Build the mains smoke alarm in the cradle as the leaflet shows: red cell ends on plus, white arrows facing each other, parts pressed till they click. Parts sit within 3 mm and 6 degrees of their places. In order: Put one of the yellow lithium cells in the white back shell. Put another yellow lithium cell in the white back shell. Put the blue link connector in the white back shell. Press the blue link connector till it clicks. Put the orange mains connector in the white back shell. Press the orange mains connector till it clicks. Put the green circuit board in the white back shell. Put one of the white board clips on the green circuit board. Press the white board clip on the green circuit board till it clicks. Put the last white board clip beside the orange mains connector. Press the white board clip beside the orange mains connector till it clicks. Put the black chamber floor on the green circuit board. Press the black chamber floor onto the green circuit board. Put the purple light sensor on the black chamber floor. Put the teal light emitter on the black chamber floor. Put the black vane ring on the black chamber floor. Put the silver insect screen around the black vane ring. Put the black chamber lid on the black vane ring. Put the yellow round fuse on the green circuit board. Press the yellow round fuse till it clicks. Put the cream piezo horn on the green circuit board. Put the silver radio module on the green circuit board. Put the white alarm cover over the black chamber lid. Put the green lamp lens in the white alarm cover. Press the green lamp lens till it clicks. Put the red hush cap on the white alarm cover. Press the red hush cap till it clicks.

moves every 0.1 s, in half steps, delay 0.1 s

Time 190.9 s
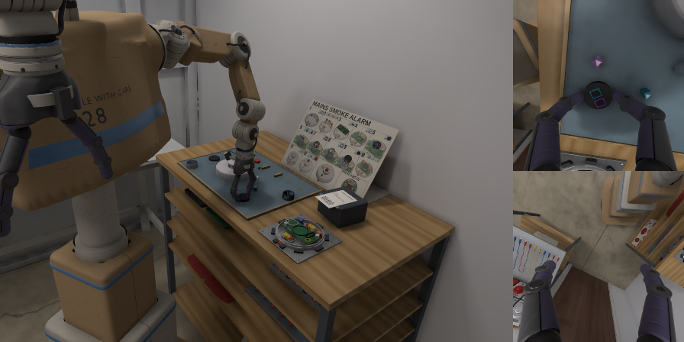C527 R448565352500600500543500590126t500426646i500574647e398496331 L502675543500600500562500578043t500529646i500470647e489557569

L496494499i500523493
L496472499t500484495i500523493
L501450496
L513448483500506500500
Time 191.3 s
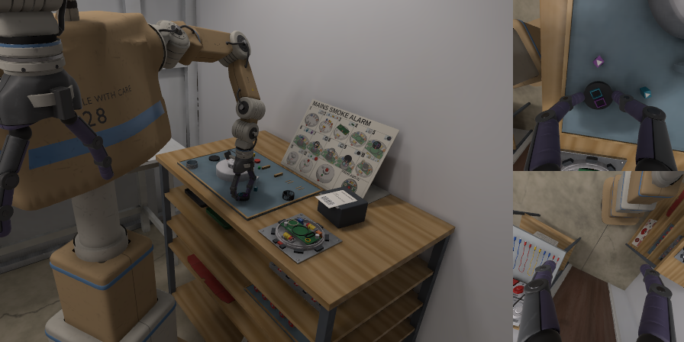C527 R448565352500600500543500590126t500426646i500574647e398496331 L502671542500600500562500578041t500528646i500471646e487554571

L525458467500514500500
L548470441500520500500
L566482422500526500500e561524451
L576490413500528500500
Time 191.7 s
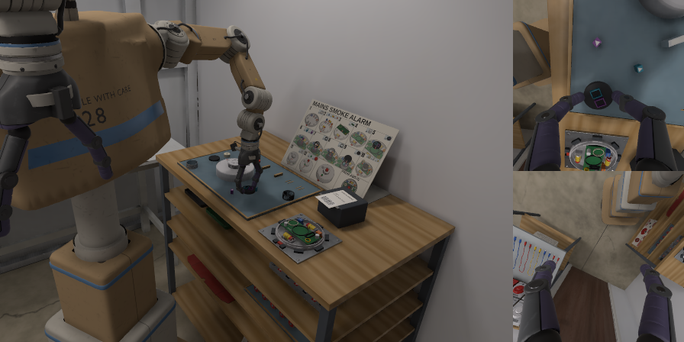C527 R448565352500600500544500590126t500426646i500574647e398496331 L508664535500600499569500572041t500528646i500471646e490554569

L577492409502530501500
L573494410502530501500
L573494410501528498500
L571496414501528498500
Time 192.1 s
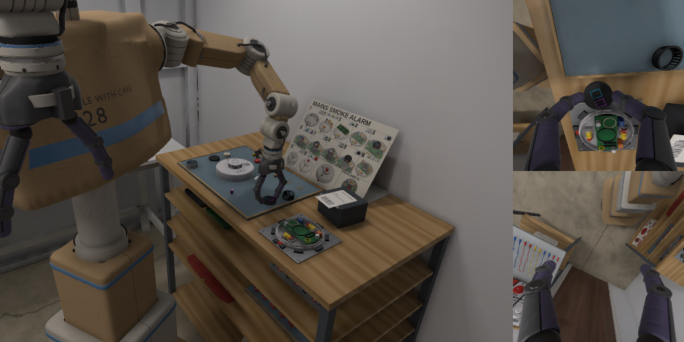C527 R448565352500600500543500590126t500426646i500574647e397495331 L527663514499600500585501553041t500528646i500471646e508561549

L573500414501528498500e553508400
L569506419501526498500
L559512428501524498500
L534524455501516498500
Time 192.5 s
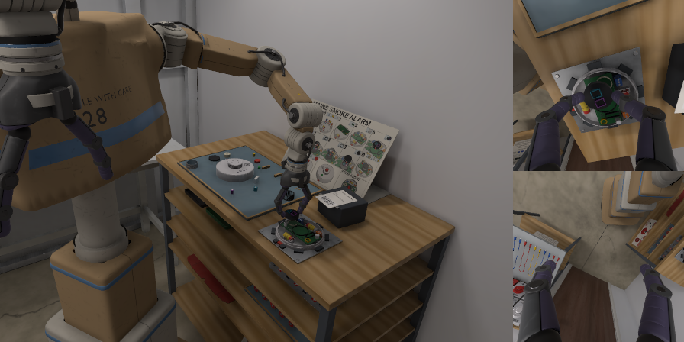C527 R448565352500600500543500590126t500426646i500574647e397496331 L542664498499600500593501537041t500528646i500471646e516563533

L514532480499508497500
L501520496
hold
hold
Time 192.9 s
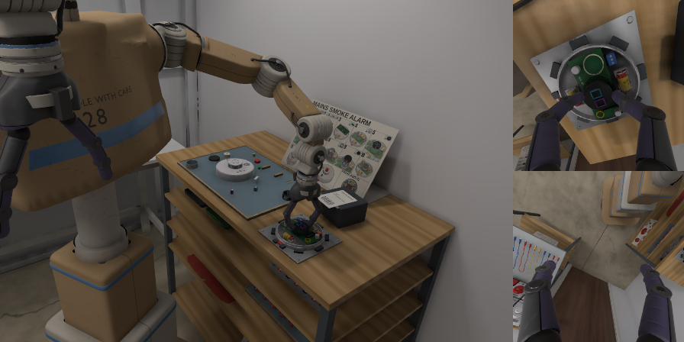C527 R448565352500600500543500590126t500426646i500574647e397496331 L547670492500600500596500530041t500528646i500471646e518566524

hold
L497498501
hold
L497498503
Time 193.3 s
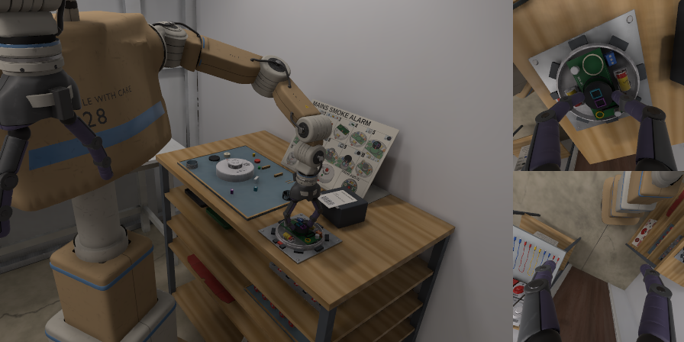C527 R448565352500600500544500590126t500426646i500574647e397496331 L547670492500600500595500530041t500528646i500471646e518567524

hold
L497496503
hold
hold
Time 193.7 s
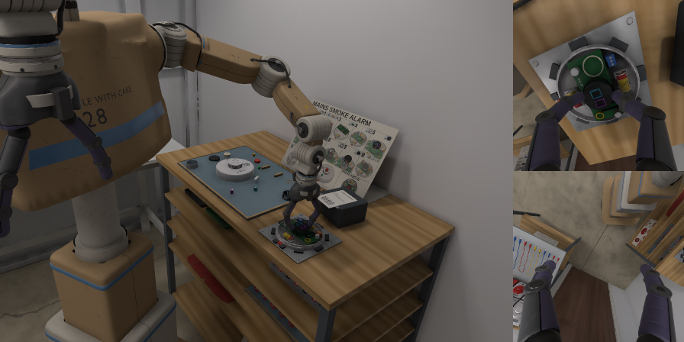C527 R448565352500600500543500590126t500426646i500574647e397496331 L547670492500600499595500530041t500528646i500471646e518566524

hold
L497498501
L497500501502500501500
L496504500
L496508500
L497508501
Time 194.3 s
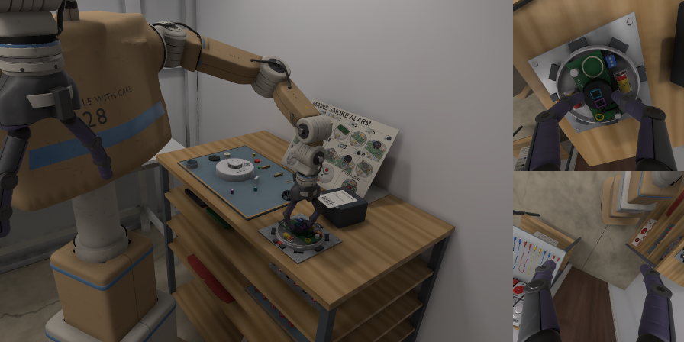C527 R448565352500600500543500590126t500426646i500574647e397496331 L547671492500600500595500530041t500528646i500471646e518567523

L497508501
L496508500
L497496501
hold
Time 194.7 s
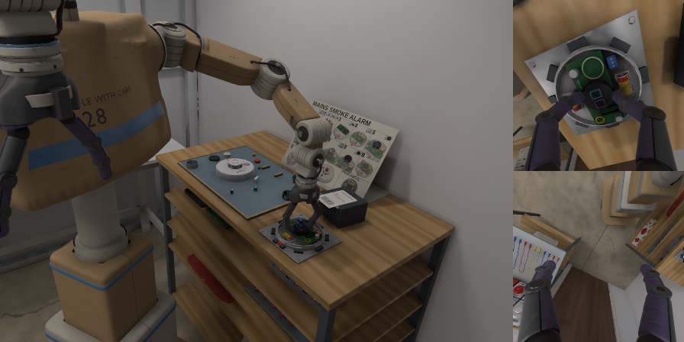C527 R448565352500600500543500590126t500426646i500574647e397496331 L547672492500600500595500530041t500528645i500471646e517568523

hold
hold
hold
hold
L496498499t500488497i500518496
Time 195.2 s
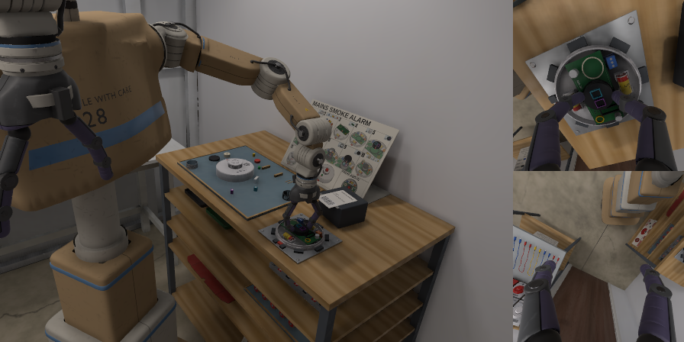C527 R448565352500600500543500590126t500426646i500574647e397496331 L547672492500600500595500530041t500528645i500471646e517568523

Lt500496499i500506499
Lt500501500i500499500
Lt500503500i500497500
Lt500503500i500497500
hold
Lt500502500
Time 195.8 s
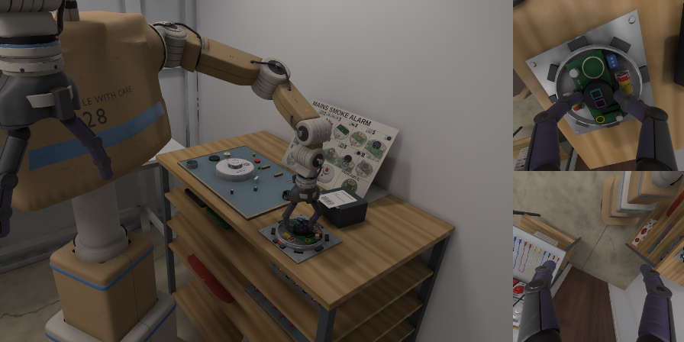C527 R448565352500600500543500590126t500426646i500574647e397496331 L547672492500600500595500530049t500533645i500467646e517568523

L497496501i500499500
L497494501i500499500
L498484499t500501500
L496474499498500499500
L496480499
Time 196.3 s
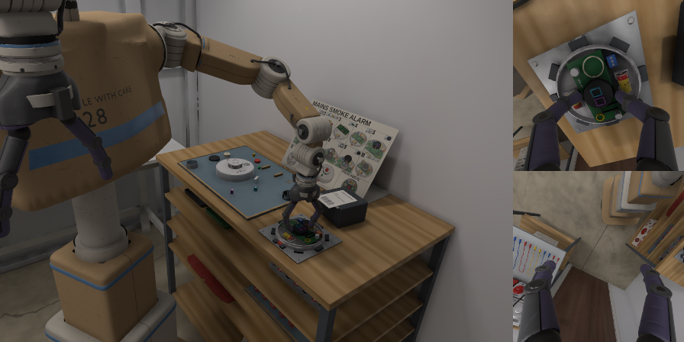C527 R448565352500600500543500590126t500426646i500574647e397496331 L547670492500600500595500530051t500534645i500467646e518567523

hold
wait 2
L497496501
Lt500495500i500505500
Lt500489500i500511500
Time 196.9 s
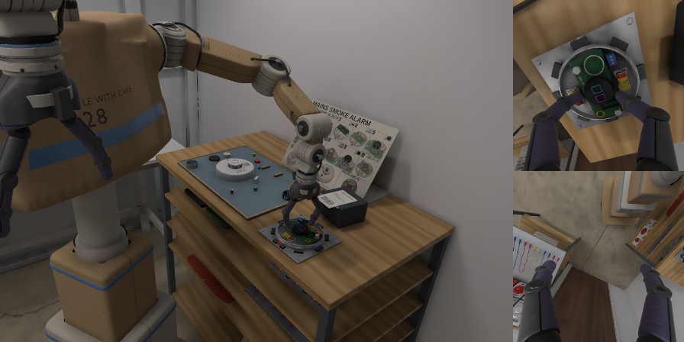C527 R448565352500600500543500590126t500426646i500574647e397496331 L547668492500600500595500530051t500534645i500467646e518566525

L497498501t500489500i500512500
L497500501t500499500i500501500
L497500501t500491498i500514496
L497502501t500496500i500504500
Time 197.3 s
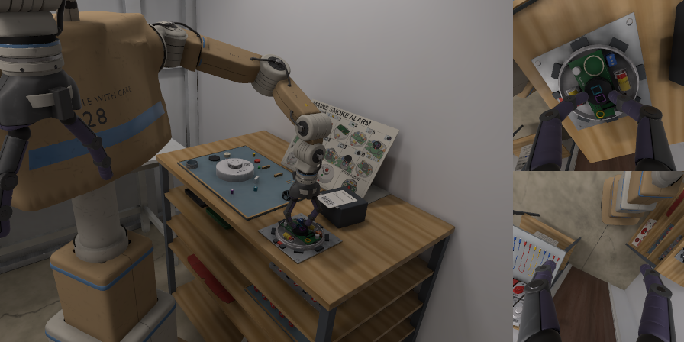C527 R448565352500600500543500590126t500426646i500574647e397496331 L547669492500600500595500530032t500525645i500476646e518566525

L497504501t500497501i500503501
L497506501t500493498i500510497
L497510501t500481492i500528487
L497514501t500480491i500528486
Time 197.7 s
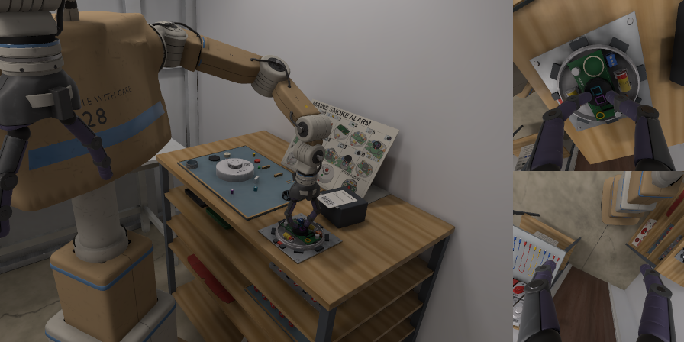C527 R448565352500600500543500590126t500426646i500574647e397496331 L547670492500600499595500530013t500516644i500487644e517567524

L497514501t500491497i500517493
Lt500497500i500510497
Lt500500501i500505499
L497502503t500503503i500502501
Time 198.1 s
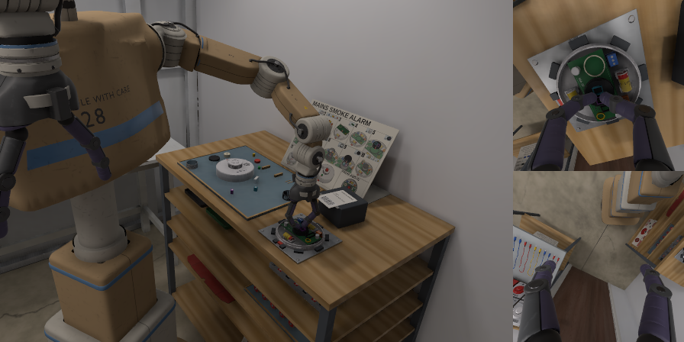C527 R447565351500600500544500590126t500426646i500574647e398496331 L547670492500600499595500530004t500510641i500490643e517567524

L497496503t500504503i500500501
L499496504t500505503i500498502
L497496503t500504502
hold
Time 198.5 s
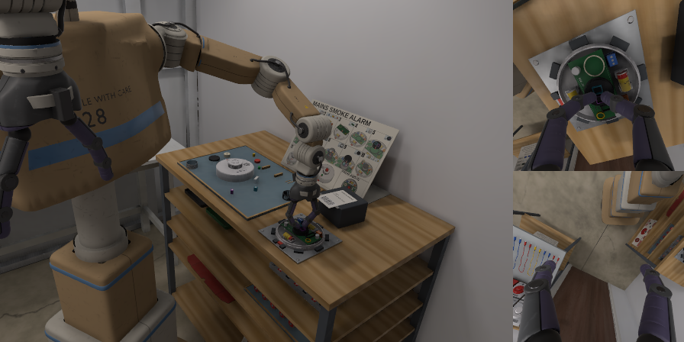C527 R448565351500600500544500590126t500426646i500574647e398496331 L547670492500600500595500530007t500513644i500489644e518567524

Li500499501
L497500501t500501501i500498501
L497506501
L497512501500498500500
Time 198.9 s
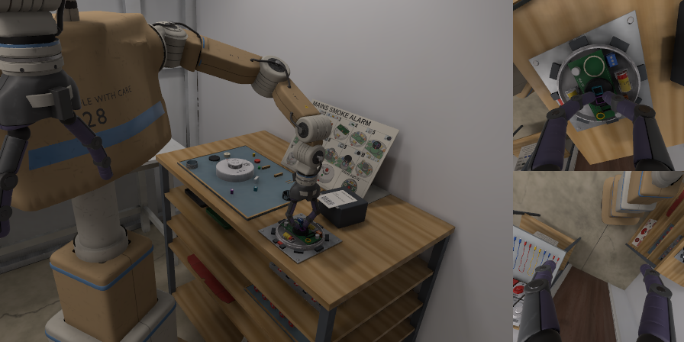C527 R448565352500600500543500590126t500426646i500574647e397496331 L547670492500600500595500530010t500514645i500487645e517567524

L496512500500486500500t500502501
L496512500499472502500
L495512502499466502500
L494512504501468503500
